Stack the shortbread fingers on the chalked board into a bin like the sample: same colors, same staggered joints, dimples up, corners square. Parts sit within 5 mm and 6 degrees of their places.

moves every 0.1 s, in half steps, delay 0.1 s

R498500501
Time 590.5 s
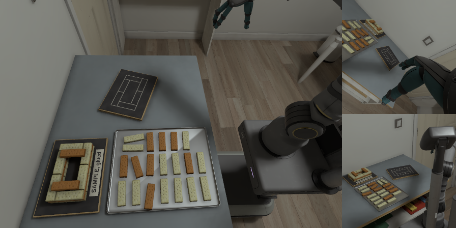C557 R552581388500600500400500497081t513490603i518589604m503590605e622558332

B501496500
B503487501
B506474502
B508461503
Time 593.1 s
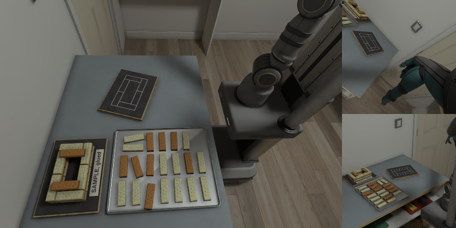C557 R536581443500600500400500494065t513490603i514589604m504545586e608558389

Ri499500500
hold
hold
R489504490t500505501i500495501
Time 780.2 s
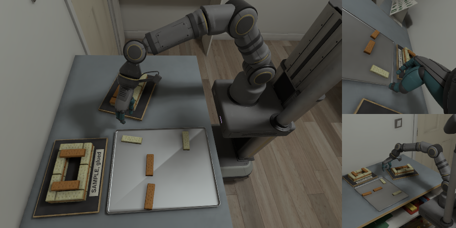C557 R471635333499600498460498408018t513518605i513561606m505536562e552573382

R511564453500458500500
R509566463500466500500
R509560472500474500500
R505544482
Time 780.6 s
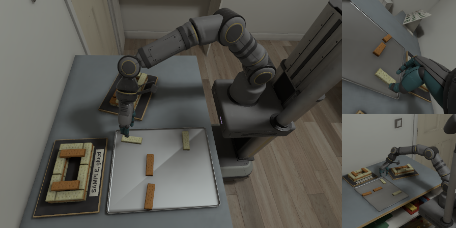C557 R473644325500600499482499402019t513518605i513561606m505536562e545579380

hold
R501510497
hold
hold
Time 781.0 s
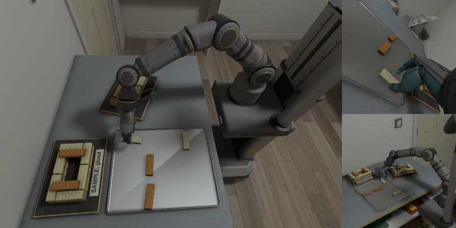C557 R473650323500600499488499401019t513518605i513561606m505536562e543582380

hold
hold
R501504502
R501508502
R501514502
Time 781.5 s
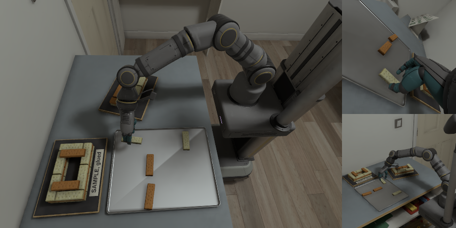C557 R473650323500600499488499401019t513518605i513561606m505536562e543582380

R501514502
R501514502
R500514500
R500512500
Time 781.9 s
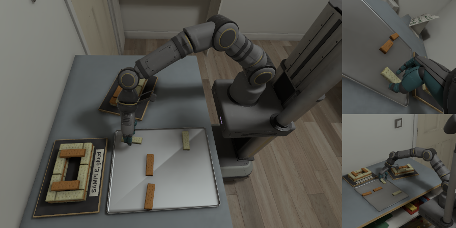C557 R473653323500600499488499401019t513518605i513561606m505536562e542583380

hold
hold
hold
Rt500506500i500495500
Ri500494500
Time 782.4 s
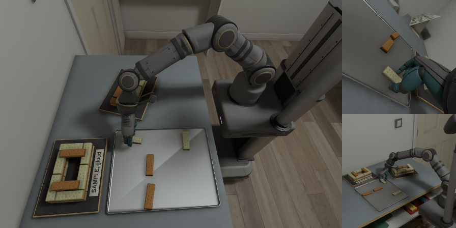C557 R473654323500600499488499401019t513518605i513561606m505536562e542583380

Rt500506500i500494500
Rt500505500i500494500
Rt500503499i500496499
Rt501507498i501492498m500500498
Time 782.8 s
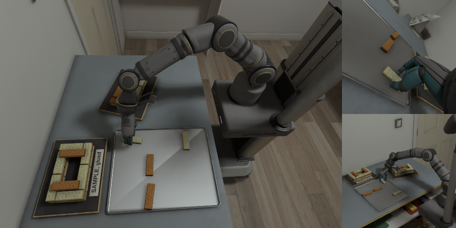C557 R474654323500600499488499401011t513523605i513556606m505536562e542583380

Rt501510497i501490497m500500497
hold
Rt501511497i501489497m500500497
hold
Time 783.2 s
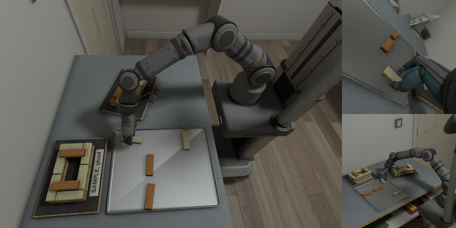C557 R473654323500600499488499401010t513523604i513555606m505537560e542583380

Rm500500497
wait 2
R499496503m500500498
R499490503
R499482503
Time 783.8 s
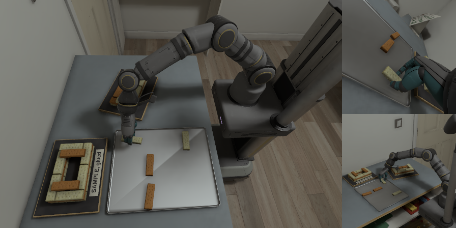C557 R473654323500600499488499401010t513524604i512555606m505537556e542583380

R500472504497504499500t500510498m500500498
R497458517497512499500
R493448532500524500500
R489448549500534500500m500501499
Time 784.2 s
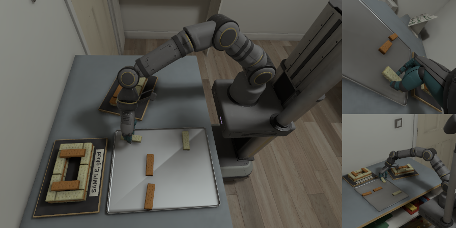C557 R473650323500600498486498401010t512523605i512555606m505537554e543582380

R486452559500544500500
R484458565500548500500
R483464567500550500500
R483470567500550500500
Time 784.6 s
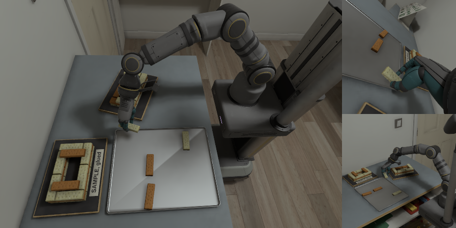C557 R471643331499600498465498406010t512523605i512555606m505538553e549575383

R483474569500550500500
R483478567500550500500
R483480567500552500500
R483482567500552500500
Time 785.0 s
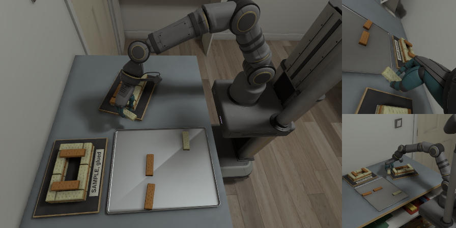C557 R468638342499600498441498419011t512523605i512555606m505538553e555570385

R484484567500550500500
R484486567500550500500
R483488569502550499500
R483490567502552499500
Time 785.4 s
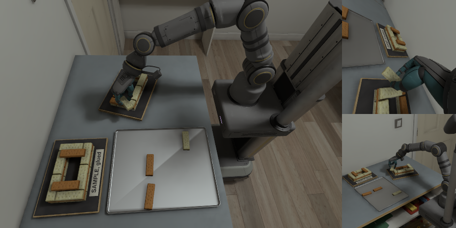C557 R466636353499600498421498439011t512523605i512555606m505538553e559567385

R483490567500552500500
R484494567500550500500
R484496567500550500500
R484498567500550500500
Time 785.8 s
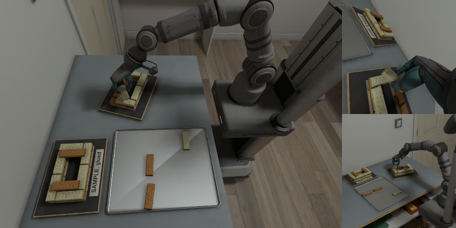C557 R463634363499600499407498464011t512523605i512555606m505538553e562566383

R483500567500550500500
R483504567500552500500
R483508567502550499500
R485514562503548501500
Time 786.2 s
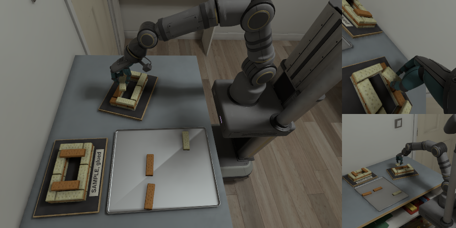C557 R460635374499600499400499491011t512523605i512555606m505538553e562566382

R487520557503542501500
R490526544501534502500
R491530533500524500500
R496524520500514500500
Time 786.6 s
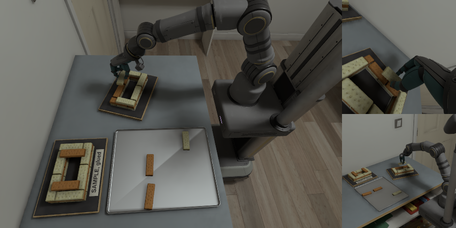C557 R458637383498600500401498515011t512523605i512555606m505538553e560567378

R498514510
hold
hold
hold
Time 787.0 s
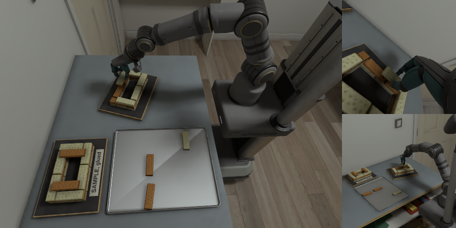C557 R458640385498600500402498521011t512523605i512555606m505538553e558568377

R498500501
R498504501500502500500
R497510499
R499512498
R499514498500502500500
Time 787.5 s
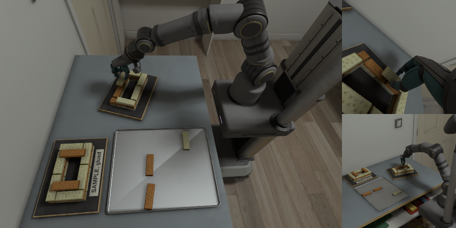C557 R457641385498600500402498522011t512523605i512555606m505538553e558569377

R501514502
R500514504
R501514506t500508498i501492498
R501512506t500503499i501497499
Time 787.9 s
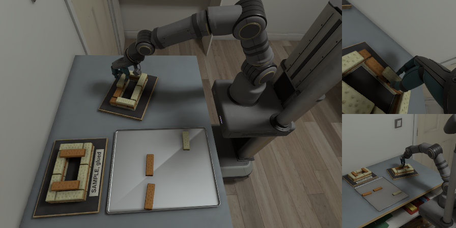C557 R457644385498600500403498522011t512523605i512555606m505538553e557569377

Rt500499500i500501500
R501504502t500499500i500501500
Rt500498500i500502500
Rt500498500i500502500
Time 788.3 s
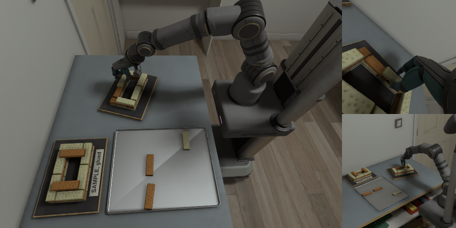C557 R457645386498600500403498522013t512522605i512557606m505538553e557570377

Rt500495500i500505500m500500501
Rm500499505
Rt501497500i500502500m500500505
Rm500500505
R500492500m500500505
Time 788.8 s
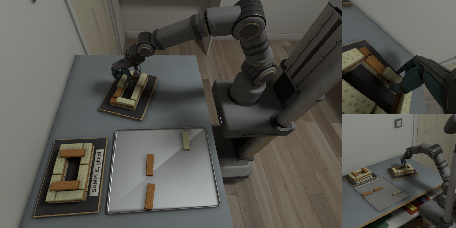C557 R458645386498600500403498522019t512517605i512562606m505537557e557570377

R500478500m500499503
R506462489m500500503
R514450469500498500500
R528448441500496500500
